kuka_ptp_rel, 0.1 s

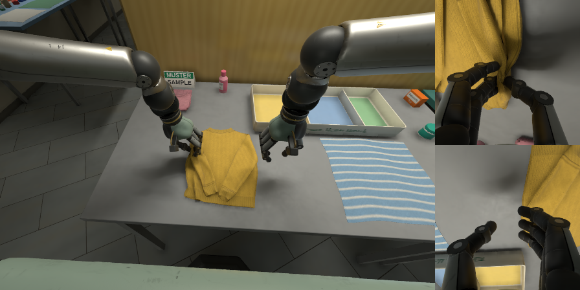R joints 120 35 -116 119 -71 18 81, 461 -160 109, -1 0 -100, 0 100 0, 34, tips 0 -27 145, 23 25 147, 0 25 147, -23 25 146. L joints 111 35 -120 111 -56 13 75, 506 120 48, 2 -21 -98, 0 98 -21, 0, tips 0 4 142, 23 -21 147, 0 -12 150, -23 -21 146. Torso joints 660. Base. Head 3 52. Camera 130 4 559, 61 3 -79, 5 -100 0

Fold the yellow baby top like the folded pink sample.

R: GRIP(34.7)
L: PTP_REL {A1 -0.54, A2 1.27, A3 -0.25, A4 0.26, A5 0.82, A6 -0.33, A7 -1.00}
